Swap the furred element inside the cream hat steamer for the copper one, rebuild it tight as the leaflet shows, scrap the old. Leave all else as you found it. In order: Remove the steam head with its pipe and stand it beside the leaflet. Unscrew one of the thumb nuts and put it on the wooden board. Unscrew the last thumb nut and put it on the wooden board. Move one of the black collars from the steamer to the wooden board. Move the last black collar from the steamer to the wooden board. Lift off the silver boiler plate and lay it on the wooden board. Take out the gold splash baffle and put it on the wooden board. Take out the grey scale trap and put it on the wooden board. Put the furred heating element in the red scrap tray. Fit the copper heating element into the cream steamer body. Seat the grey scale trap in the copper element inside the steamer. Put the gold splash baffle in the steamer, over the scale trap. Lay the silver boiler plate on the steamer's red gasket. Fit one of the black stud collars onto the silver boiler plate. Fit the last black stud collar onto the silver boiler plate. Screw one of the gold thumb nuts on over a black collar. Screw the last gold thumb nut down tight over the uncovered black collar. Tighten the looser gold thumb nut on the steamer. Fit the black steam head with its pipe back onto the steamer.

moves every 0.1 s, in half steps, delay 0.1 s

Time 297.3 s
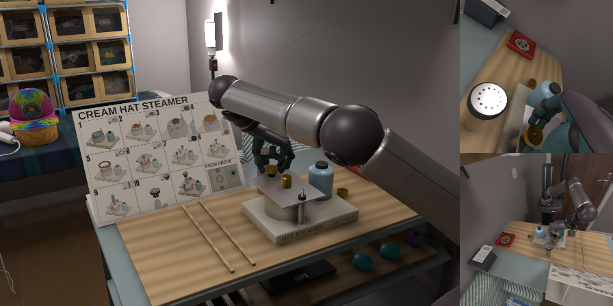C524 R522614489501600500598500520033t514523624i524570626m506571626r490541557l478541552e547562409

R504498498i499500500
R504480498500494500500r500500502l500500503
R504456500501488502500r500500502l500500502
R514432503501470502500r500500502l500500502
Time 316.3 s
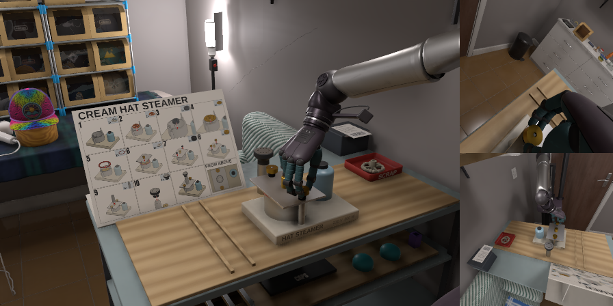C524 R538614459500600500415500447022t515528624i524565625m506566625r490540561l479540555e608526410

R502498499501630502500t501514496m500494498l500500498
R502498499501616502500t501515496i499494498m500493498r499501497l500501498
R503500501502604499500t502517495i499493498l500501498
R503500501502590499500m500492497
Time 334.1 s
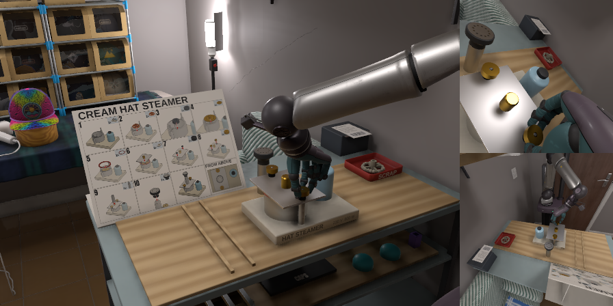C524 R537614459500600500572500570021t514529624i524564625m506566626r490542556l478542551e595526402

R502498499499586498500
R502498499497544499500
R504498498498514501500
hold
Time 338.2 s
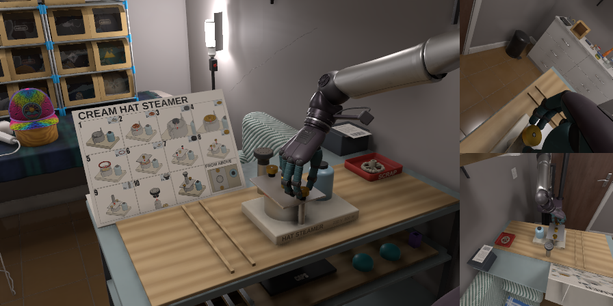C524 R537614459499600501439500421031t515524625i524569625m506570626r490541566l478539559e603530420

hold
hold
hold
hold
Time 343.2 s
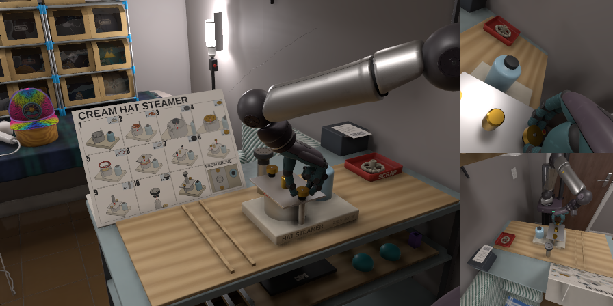C524 R537614459501600500596500529025t514527625i524566626m507567626r490543556l478541551e583532408

hold
Rt500498500i500501500m500501500r500498503l500500502
Rr500497504l500499503
R502500499500480500500t501499500m500500499r500498507l501498506
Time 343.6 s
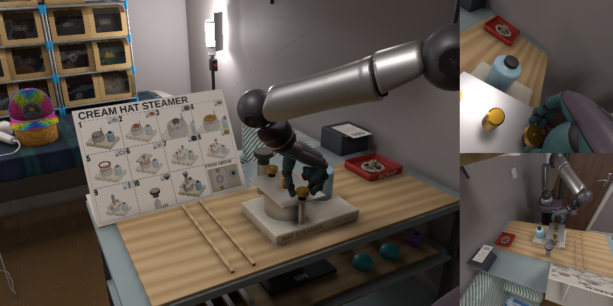C524 R537614459501600500596500529031t514524625i524570626m507571626r490542558l478541552e583532408

R502500499501440502500
R504498498501400502500r500500504l500500503
R506496498501376502500r500500502l500500502
R506496498500368500500r500500502l500500502
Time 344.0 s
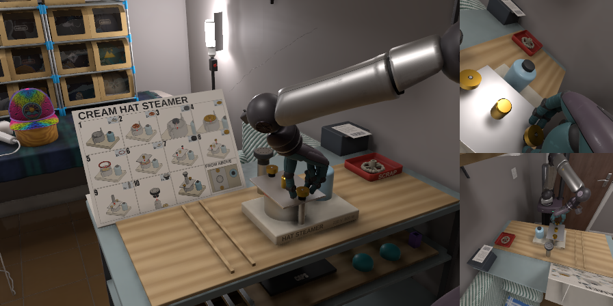C524 R537614459500600500579500562032t515524625i524570625m507570625r490540564l478540557e588529405

R503498497502364499500r500500502l501499502
R504498498502366499500
R503498497501370502500
R506498498501380502500
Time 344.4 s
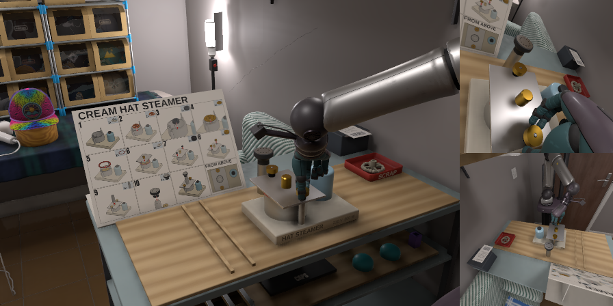C524 R537614459501600499512501599032t515524625i524570625m507570625r490540566l479539559e605523396

R506496498501398502500
R504496500501416502500
R503496501501430502500
R503498503502434504500
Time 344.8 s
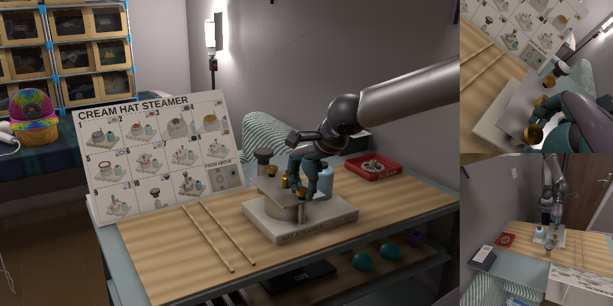C524 R537614458501600499454501589032t515524625i524569625m507570625r490540566l479539559e615522389

R503498503502436504500
R503498503501438502500
R503496503501438502500
R503498501501438502500
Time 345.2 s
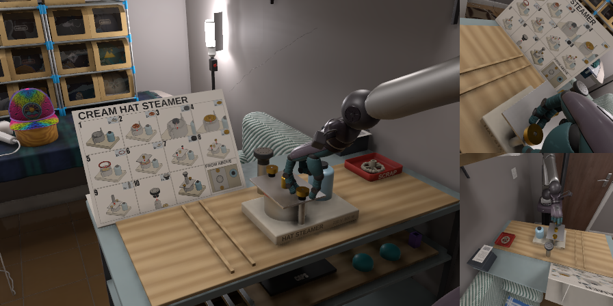C524 R538614459501600500425501566032t515524625i524569625m507570625r490540566l479539559e616522388

R503498501501432502500
R501498502501420502500
R501496502501410502500
R500498500501396502500
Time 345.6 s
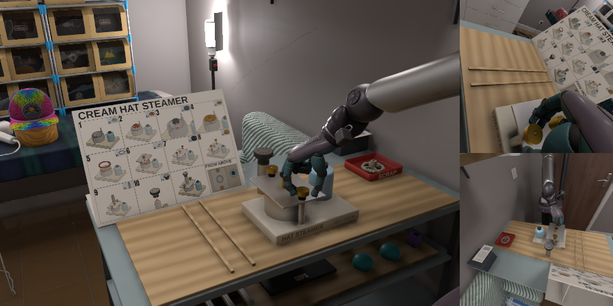C524 R538614459501600500404501529032t515524625i524569625m507570625r490540566l479539559e614522392

R500498500501382502500
R500500500498372501500
R503500501498366501500
R504500500498364501500
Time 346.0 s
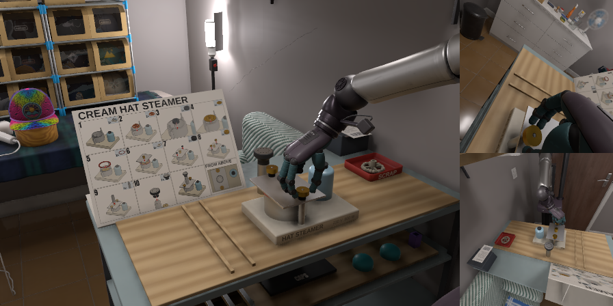C524 R537614459500600501407500462032t515524625i524569625m507570625r490540566l479539559e609524406

R504500500498368501500
R504500500497402499500
R504500500499444498500
hold
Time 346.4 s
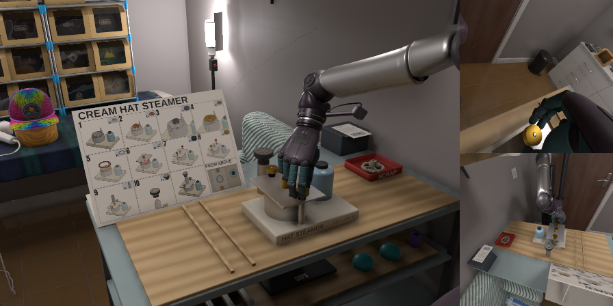C524 R537614459499600500453499412032t515524625i524569625m507570625r490540566l479539559e602531422

hold
hold
hold
R502498499t500506500i500495500m500495500
hold
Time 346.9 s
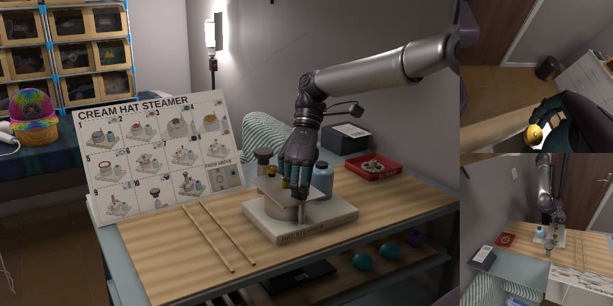C524 R538614459500600500458500409031t515524625i524569625m507570625r490540566l479539559e601532424

Rt500506500i500495500m500495500
Rt500501500i500499500m499500500
Rt500508498i499496499m499497499r500500499
Rt501517495i499492498m499493497r500500497l500500498
Rt502524491i498488496m500489495
Rt502522492m500489496r500500497l501500497
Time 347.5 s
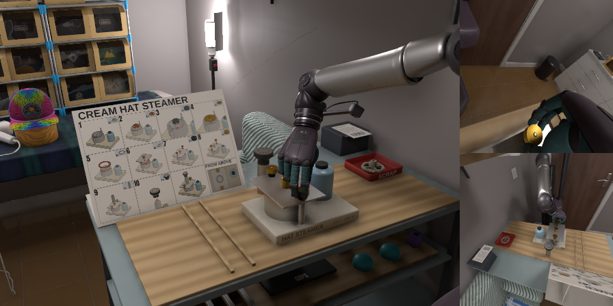C524 R538614459500600500457500410022t515529625i524565626m506567625r490540565l479539559e601532424

R502498499500516500500t501522492i498488496m500489496r500500497
R501498497500554500500l501501497
R501498497500592500500r500500497
R501498497501616502500l500500498
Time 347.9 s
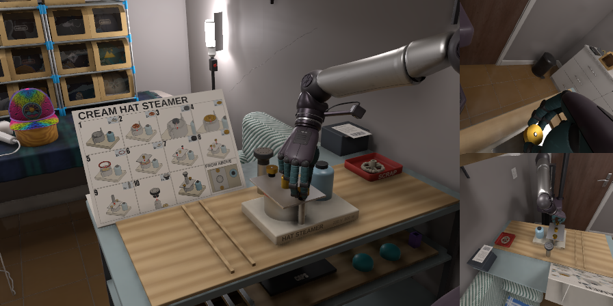C524 R538614459500600500448500414021t515530624i524564625m506566625r490540561l479539556e602531423

R502498499501624502500r500501497l500500498
R502498499501626502500
R500498500500624500500
R503498501502620499500r500501498l500501499
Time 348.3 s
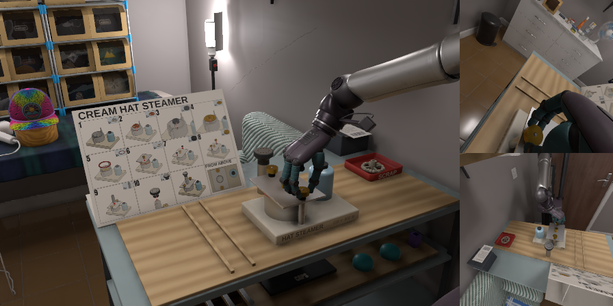C524 R538614459500600500405500468021t515529624i524564625m506566625r490541558l479540553e609525407

R503498501502612499500
R503498501503596501500
R503498501503580501500t503522493r499501499l500501499
R503498501501568502500
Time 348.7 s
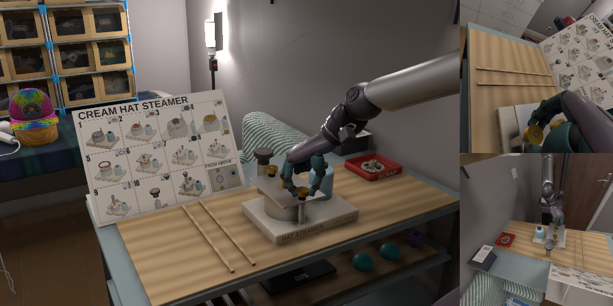C524 R538614459501600500406501534021t515530624i524564625m506566625r490542557l479541552e614522393

R503498501501562502500
R503498501500560500500
R503498501500562500500
R503498501500562500500
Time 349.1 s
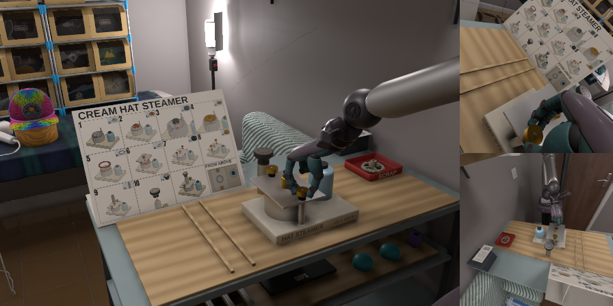C524 R537614459500600500426500567021t515530624i524564625m506566625r490542556l478541551e616522388

R503498501502562499500
R503498501502562499500
R503498503503564501500
R503498503503566501500
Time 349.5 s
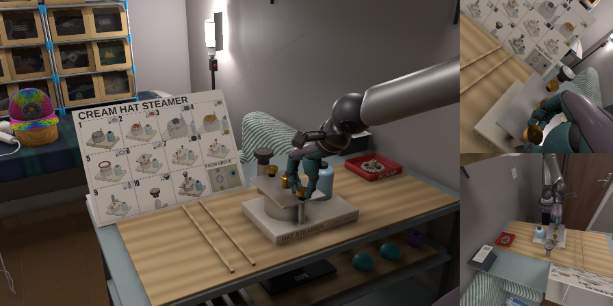C524 R537614459501600500454501589021t515530624i524564625m506566625r490542556l478541551e615522389

R503498503501566502500
R503498501500566500500
R503498501500566500500
R503498501500566500500
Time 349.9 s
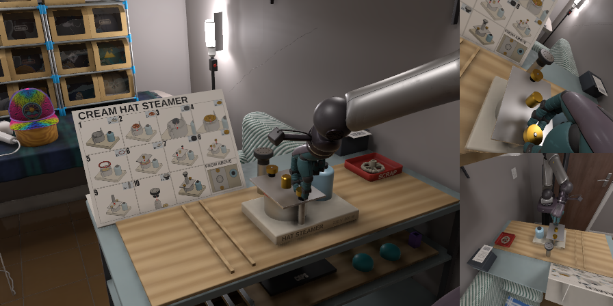C524 R537614459500600500490500600021t515529624i524564625m506566625r490542556l478541551e611522392

R503498501500566500500
R503498501500564500500
R503498501500564500500
R504498500500564500500
